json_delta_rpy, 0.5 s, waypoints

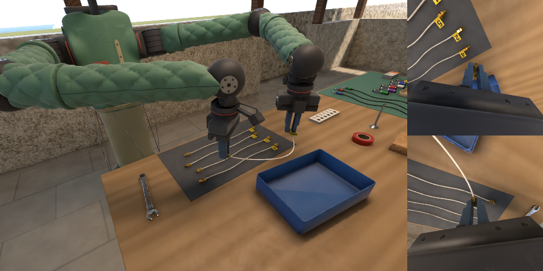R 860 180 890, -1 0 -100, 59 -81 0, 10. L 866 433 889, -1 0 -100, 63 78 -1, 10. Camera 1228 -64 1232, -75 37 -54, 47 88 -5

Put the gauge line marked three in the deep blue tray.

{"right": {"position": {"x": 105.4, "y": 81.5, "z": -6.8}, "rotation": {"roll": -0.4, "pitch": -0.6, "yaw": -34.7}, "grip": 0.00}, "left": {"position": {"x": 109.8, "y": -8.7, "z": -6.5}, "rotation": {"roll": 0.1, "pitch": -0.5, "yaw": 29.3}, "grip": 0.00}}
